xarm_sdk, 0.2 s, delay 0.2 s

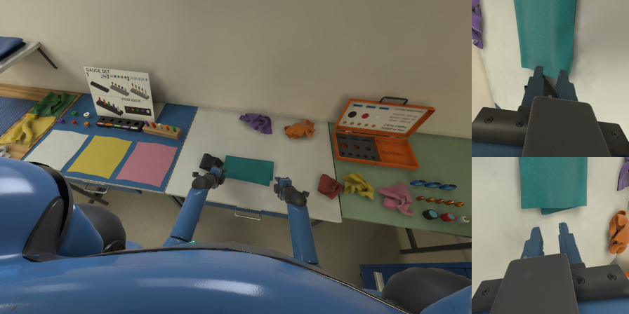R 500 -136 852, 65 19 -74, 72 14 68, 26. L 502 152 854, 66 -21 -72, -68 22 -70, 22. Base. Head 10 58. Camera 97 12 1689, 52 9 -85, 17 -98 0
right.set_servo_cartesian([499.8, -135.8, 852.4, 137.4, -2.8, 103.6])
right.set_gripper_position(236)
left.set_servo_cartesian([502.0, 151.9, 854.1, -135.8, 0.0, -107.8])
left.set_gripper_position(200)
base.move(0.0, 0.0, 0.0)
head.move(10.0, 58.0)

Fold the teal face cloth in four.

right.set_servo_cartesian([501.2, -147.4, 862.8, 143.2, -8.5, 93.9])
left.set_servo_cartesian([495.4, 160.7, 867.4, -137.9, -0.1, -107.8])
left.set_gripper_position(227)
base.move(-0.1, -0.2, 0.0)
head.move(10.1, 58.0)
